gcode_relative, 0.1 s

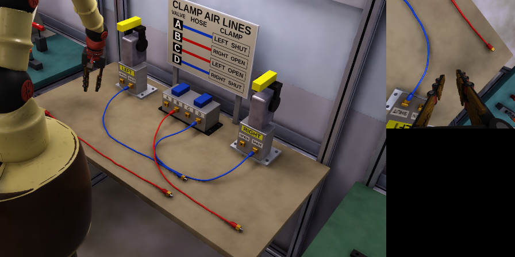R 556 347 969, 0 24 -97, -63 75 18, 32. Base. Camera -374 -882 1901, 64 47 -60, 63 -78 5

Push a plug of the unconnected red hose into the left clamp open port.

G91 G1 X-13.7 Y7.9 Z-0.3 A-1.0 B-0.8 C3.9 S31.6
